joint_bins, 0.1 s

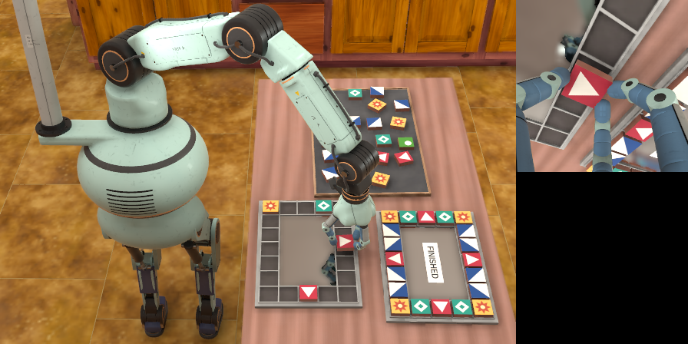R joints 118 63 77 11 43 -37, -317 -538 805, 0 -2 -100, 3 -100 2, 33, tips 0 -44 147, 13 7 145, -12 8 146. Torso joints 277. Base. Camera -1450 -435 2104, 72 7 -69, 6 -100 -4

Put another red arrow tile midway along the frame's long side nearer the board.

128 130 127 128 127 130 33 128 128 128 128 128 128 128 128 128 128 128 128 128
